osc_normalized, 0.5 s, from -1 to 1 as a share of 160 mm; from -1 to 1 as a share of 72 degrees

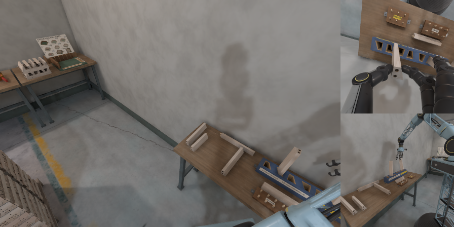R 283 -743 312, 0 2 -100, 60 80 1, 19, tips 0 -23 175, 30 99 175, 0 20 177, -30 99 175. Base. Camera 25 191 1021, 76 -10 -64, -13 -99 0

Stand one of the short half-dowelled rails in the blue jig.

[-0.072, -0.272, -0.048, 0.001, 0.001, -0.012, 0.94, 0.000, 0.000, 0.000, 0.000, 0.000, 0.000, 0.000, 0.000, 0.000, 0.000, 0.000, 0.000, 0.000, 0.000, 0.000]
